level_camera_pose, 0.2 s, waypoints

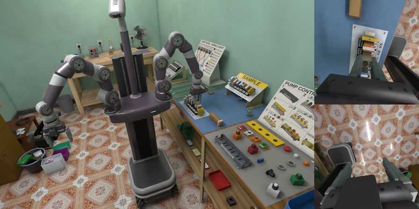R -607 636 760, 0 100 0, -95 0 -30, 94. L 229 688 1158, 0 100 -1, -95 0 -30, 27. Base. Camera 776, -5 51 86, 99 10 0
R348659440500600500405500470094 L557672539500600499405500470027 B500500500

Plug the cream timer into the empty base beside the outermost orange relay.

L557673539500600499405500470000 B501500500
